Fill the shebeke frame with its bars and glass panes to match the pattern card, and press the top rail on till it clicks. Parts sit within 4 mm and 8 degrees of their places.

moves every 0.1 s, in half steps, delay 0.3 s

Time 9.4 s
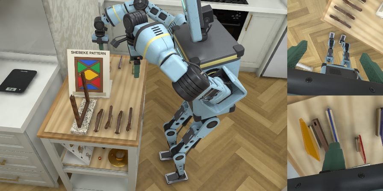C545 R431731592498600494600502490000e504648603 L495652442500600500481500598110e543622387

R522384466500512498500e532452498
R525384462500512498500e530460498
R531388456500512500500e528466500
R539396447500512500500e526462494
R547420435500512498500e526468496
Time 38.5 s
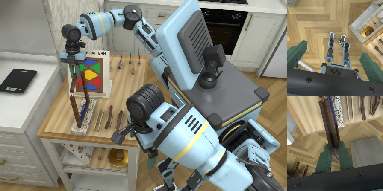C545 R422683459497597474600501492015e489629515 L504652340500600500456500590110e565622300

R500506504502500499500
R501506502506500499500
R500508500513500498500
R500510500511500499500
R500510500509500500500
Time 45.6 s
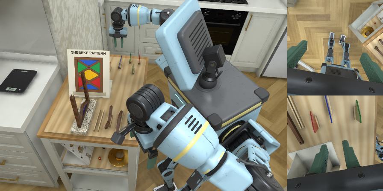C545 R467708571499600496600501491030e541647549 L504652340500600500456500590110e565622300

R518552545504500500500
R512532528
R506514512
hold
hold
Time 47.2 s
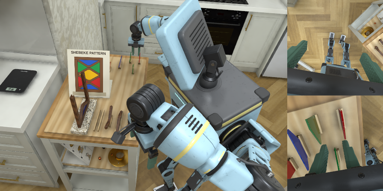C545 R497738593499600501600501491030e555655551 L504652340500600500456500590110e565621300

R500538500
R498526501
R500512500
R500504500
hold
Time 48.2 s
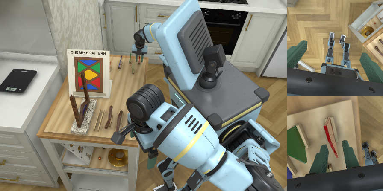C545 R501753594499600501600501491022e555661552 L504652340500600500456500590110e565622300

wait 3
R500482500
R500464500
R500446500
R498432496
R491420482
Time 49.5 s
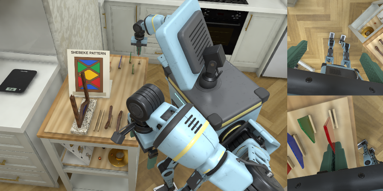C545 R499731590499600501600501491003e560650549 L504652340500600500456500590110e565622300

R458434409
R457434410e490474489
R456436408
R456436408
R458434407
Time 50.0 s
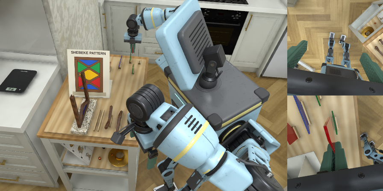C545 R488712566499600501600501491003e560637544 L504652340500600500456500590110e565622300

R458436407e469498505
R457436410e461506511
R458436412e451492500
R456440408
R456444404
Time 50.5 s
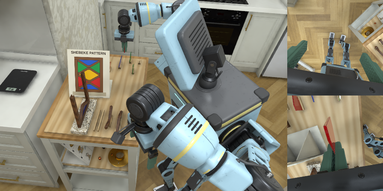C545 R476694540499600501600501491003e553632542 L504652340500600500456500590110e565622300

R455450402
R453460398
R449472396
R449482394e423464454
R448490392
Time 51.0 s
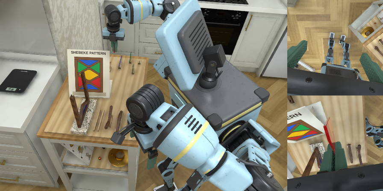C545 R464678513499600501600501491003e537627540 L504652340500600500456500590110e565622300

R449494391
R449498391
R447500390e423480431
R447502390e417500434
R446502393499500503500e420510435
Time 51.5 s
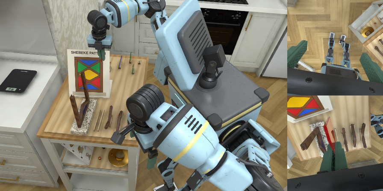C545 R452673486500600501600500492003e515618526 L504652340500600500456500590110e565622300

R449502400e425514432
R456496408e436516436
R467500429e448520450
R477500454e465516466
R486498478e483508484
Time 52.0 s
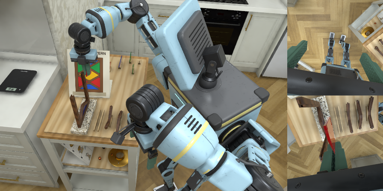C545 R437673453500600500600500492003e494617507 L504652340500600500456500590110e565621300

hold
hold
R500500500
R499500503
R492504520
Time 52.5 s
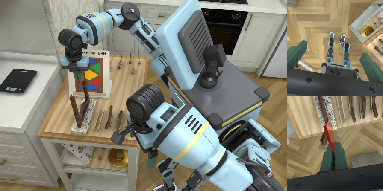C545 R432673442499600499600501492003e485620499 L504652340500600500456500590110e565621300

R484508539
R475512562
R470516578498500501500
R469520581
R474522573
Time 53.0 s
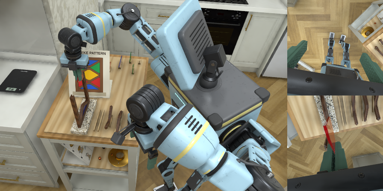C545 R430674448499600499600501492003e486621501 L504652340500600500456500590110e565621300

R482530549500500500500
R490536525
R496534509
R499526503
R500518500
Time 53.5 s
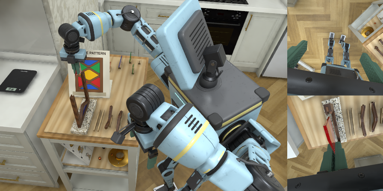C545 R423681466499600498600501492003e487628512 L504652340500600500456500590110e565621300

R500514500
hold
hold
hold
hold
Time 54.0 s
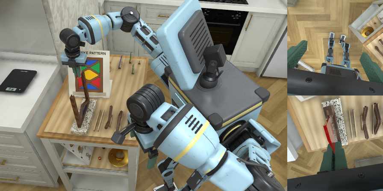C545 R423687466499600499600501492003e486630513 L504652340500600500456500590110e565621300

R500510500
R499526498
R500544500
R498558501
R498566501
R500568500
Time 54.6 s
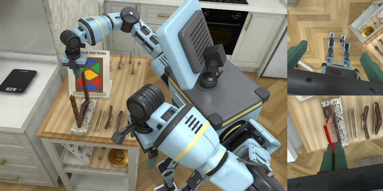C545 R422690466498600498600501492003e485631513 L504652340500600500456500590110e565621300

R500570500
R498570501
R498570501
R498570501
R500570500e484532499
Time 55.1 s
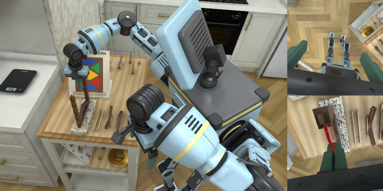C545 R422708466498600498600501492003e483637514 L504652340500600500456500590110e565621300

R501568502e485528496
R501560502e486522494
R500546500
R500532500
R498518501
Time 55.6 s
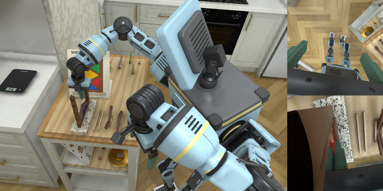C545 R422727466499600498600501492003e479644513 L504653340500600500456500590110e565622300

R498512501
R499510503
hold
hold
hold
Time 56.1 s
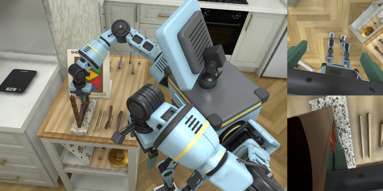C545 R422736467499600498600501492003e477647512 L504652340500600500456500590110e565622300

R500502500500500500517
hold
hold
R500500500
R500488500
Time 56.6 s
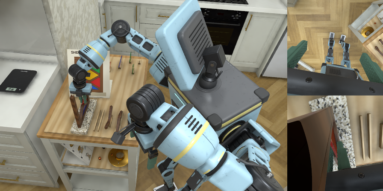C545 R422736467498600498600501492017e477647512 L504652340500600500456500590110e565622300

R500468500
R500442500
R500420500
R500406500
R500402500
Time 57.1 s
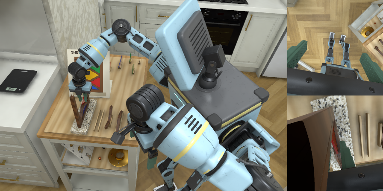C545 R422733467498600498600501492020e477646513 L504652340500600500456500590110e565622300

R499400498
R499402498
R500402500
R500406500
R500420500
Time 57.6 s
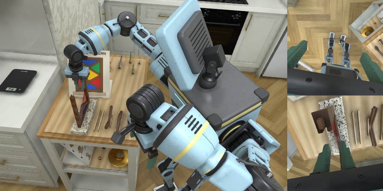C545 R422705467498600498600502492020e483638515 L504652340500600500456500590110e565622300

R500440500
R500464500
hold
hold
hold
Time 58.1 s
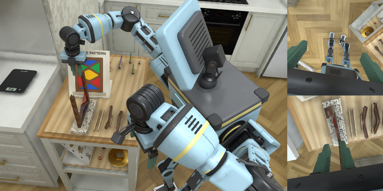C545 R422684467498600498600502492020e486630513 L504652340500600500456500590110e565622300

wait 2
B499497497
B497492493
R499500503 B494486488
B491480483
B489475479
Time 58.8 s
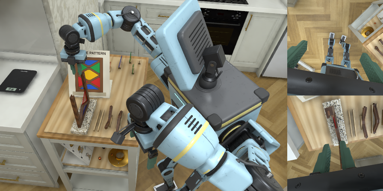C545 R423683467498600499600501492020e487629513 L504652341500600500456500590110e565622300

B488471476
B487469473
B486467471
B485466470
B485466471
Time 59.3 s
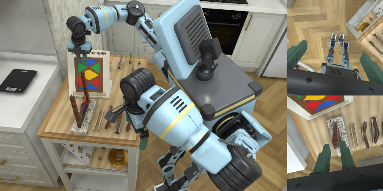C545 R426683491498600499599502485020e493629532 L498652359500600500462500593110e556622314

B485466471
B486468473
B488472475
B489475478
B491480482
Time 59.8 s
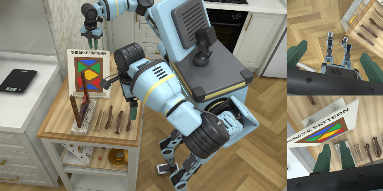C545 R434683525498600499597501475020e506629561 L492652386500600500472500596110e544622338

B494485487
B496490492
hold
hold
hold
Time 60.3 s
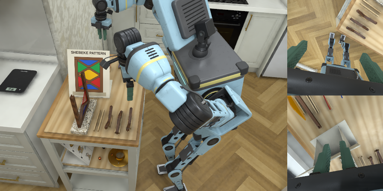C545 R444683553498600499594501466020e517629580 L490652410500600500481500598110e538622354

hold
hold
hold
hold
hold
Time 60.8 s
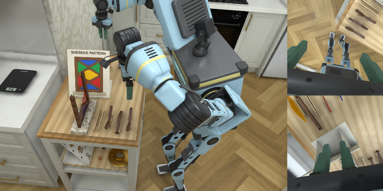C545 R444683554498600499594502466020e518629581 L489652411500600500481500598110e538622356

R495500510500482500510
R491502519500462500500
R487508525500450500500
R487514528500442500500
R487518528501438499500
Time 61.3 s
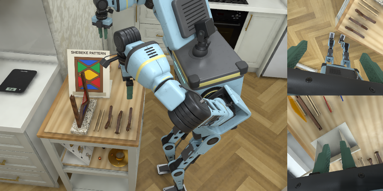C545 R444683555498600499596502471028e518630582 L489652411500600500481500598110e538622356

R487520525500438500500
R488524522500438500500
R489526521500438500500
R489528521500438500500
R489530521501438501500
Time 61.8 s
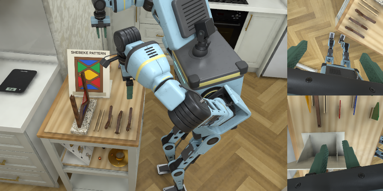C545 R440686563499600499597501525030e516634583 L489652411500600500481500598110e538622356

R491532519501438501500
R491532519500438500500
R491532519500438500500
R491532519500438500500
R491532519500438500500
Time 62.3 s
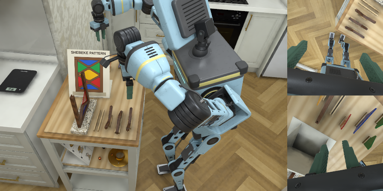C545 R438694568499600499570501571030e514640585 L489652411500600500481500598110e538622356

R491532519501438501500
R492532518501438501500
R492530518500438500500
R491532519500438500500
R491532519500438500500
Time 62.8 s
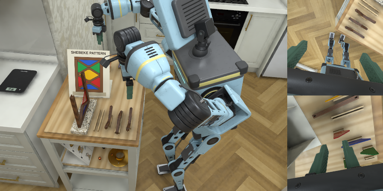C545 R435703573499600499518501598030e512645586 L489652411500600500481500598110e538622356

R491532519500438500500
R491532519500438500500
R491532519500438500500
R489532518501438501500
R489532518501438501500
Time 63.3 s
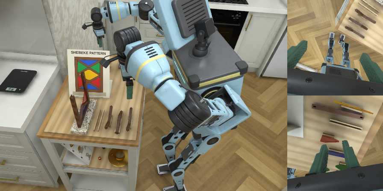C545 R432712579499600500454500589030e509650586 L489652411500600500481500598110e538622356

R491532519500438500500
R491530519500438500500
R491530519500440500500
R492526515500450500500
R494520511500462500500
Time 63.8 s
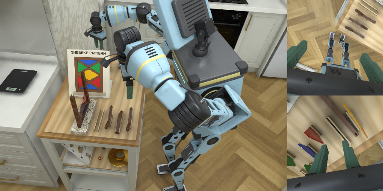C545 R429722584499600500412499548030e506655584 L489652411500600500481500598110e538622356

R497510506500478500500
hold
hold
R516510494
R535520488500500503500
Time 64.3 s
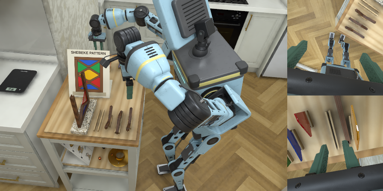C545 R427728588499600500400499508030e504659583 L489652411500600500481500598110e538622356

R552530483
R564536475
R565544473499498499500
R556546476
R538548485
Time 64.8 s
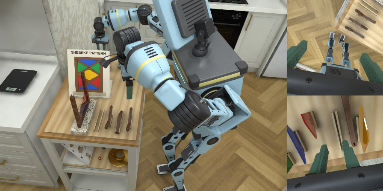C545 R432731586498600500400498508030e511659589 L489653411500600500481500598110e538622356

R519550494e505520506
R507548499
R500542500
R499532499e486498491
R500524500e489492491
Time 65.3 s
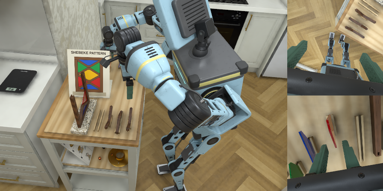C545 R446744580498600500400498507030e519663596 L489652411500600500481500598110e538622356

R500510500e493496495
R501504501
hold
R499498501500500500470
hold
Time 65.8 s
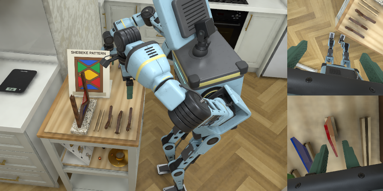C545 R447752580499600499400499507030e516664594 L489652411500600500481500598110e538622356

hold
hold
hold
hold
hold
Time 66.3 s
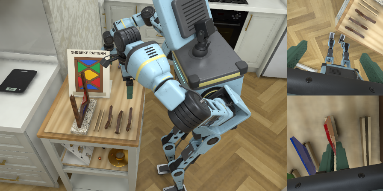C545 R447752581499600499400499507004e516664594 L489652411500600500481500598110e538622356

hold
R500484500
R499464499
R499446499
R501432499
R502416496500502500500
R500402494500504500500
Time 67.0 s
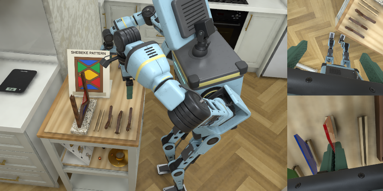C545 R446747581499600500400499507003e517663595 L489652411500600500481500598110e537622356

R500390492500504500500
R501384486501506499500
R499382482500508497500
R499380482499508499500e498470491
R498380483500508500500
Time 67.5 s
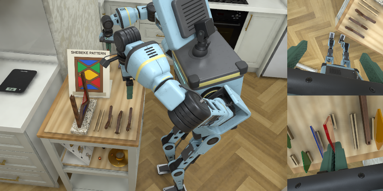C545 R447724580498600500400498510003e523657597 L489652411500600500481500598110e538622356

R499382484500510500500
R499382482500510500500
R500386479500508500500
R500394470500508500500
R499414455501508499500
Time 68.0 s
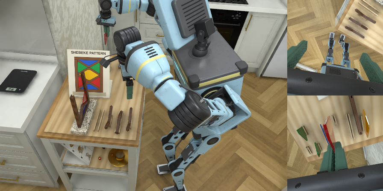C545 R447687574498600499402498519003e522647594 L489652411500600500481500598110e538622356

R498458423501508499500
R497500395500508500500
R497520384499508499500
R497520381497508500500
R498518388499508501500
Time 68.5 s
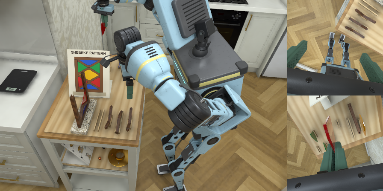C545 R447666563498600500403498525003e519634585 L489652411500600500481500598110e538622356

R498518399499508501500e468490462
R498514423e475494469
R497510449497504500500
R500504476
R500502494500500500500
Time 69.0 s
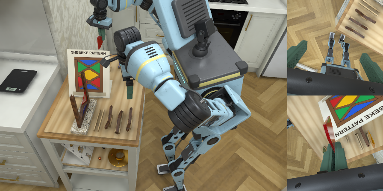C545 R447671532498600500406498533003e511628575 L489652411500600500481500598110e538622356

R500500500
hold
B500500501
B501503510
B503508527
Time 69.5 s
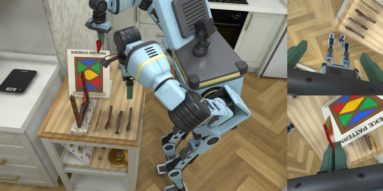C545 R447673525499600499406499534003e509627571 L489652411500600500481500598110e538622356

B504513544
B505516556
B506518561
B506517557
B504514548
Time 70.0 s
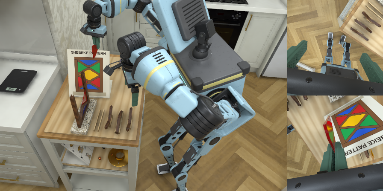C545 R442673512499600499404499527003e501627562 L493652402500600500474500596110e545622350

B503509533
B501504515
hold
hold
hold
